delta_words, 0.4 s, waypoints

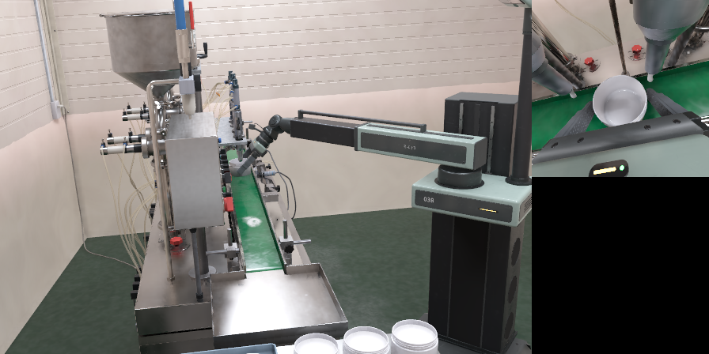R -153 694 2358, -70 71 -8, -12 0 99, 110. Camera 824, -2 30 95, 100 5 0

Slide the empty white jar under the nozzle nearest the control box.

R up 1 tipaway 0 close 23
